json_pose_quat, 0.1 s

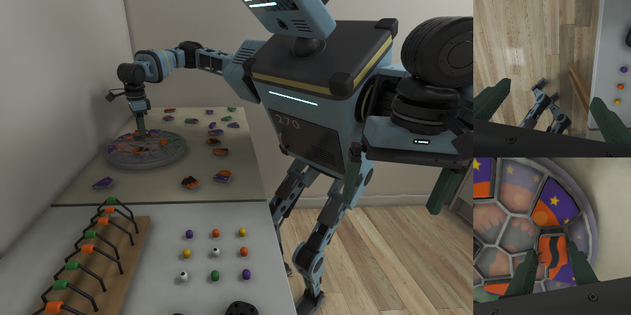R 444 -490 57, 0 0 -100, -21 -98 0, 41. L 392 363 201, 0 0 -100, 61 -79 0, 110. Base. Camera 773 445 439, -58 -66 -48, -76 65 1
{"right": {"position": [0.444, -0.490, 0.057], "rotation": [0.001, 0.994, -0.107, -0.001], "gripper": 0.041}, "left": {"position": [0.392, 0.363, 0.201], "rotation": [0.000, -0.947, -0.320, 0.002], "gripper": 0.110}, "base": [0.000, 0.000, 0.000]}

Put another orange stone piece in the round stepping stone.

{"right": {"position": [0.444, -0.489, 0.056], "rotation": [-0.001, 0.994, -0.109, -0.002], "gripper": 0.031}}
